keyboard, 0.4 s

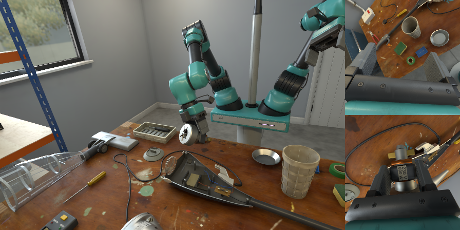R 64 382 663, 27 91 -32, 57 -42 -71, 50. L 474 131 634, -47 66 -59, -27 53 81, 94. Camera 540, -5 41 91, 99 11 0

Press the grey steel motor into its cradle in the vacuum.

R> a3 r6 s28 i14 e30 l18 x10
